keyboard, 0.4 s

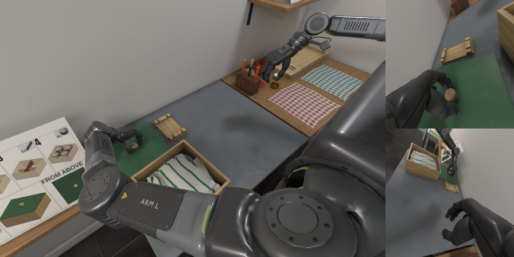R 324 450 664, 0 100 0, -99 0 -16, 27, tips 15 26 124, 24 68 125, 6 68 125, -10 40 66, -21 39 59. L -266 662 477, 0 100 0, -38 0 -92, 44, tips 15 -17 124, 24 -76 125, 6 -76 125, -10 -40 66, -21 -39 59. Base. Camera 692, -1 75 66, 100 2 0

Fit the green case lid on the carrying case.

L> x11 thumb 0 -6 0 index 0 7 0 middle 0 7 0
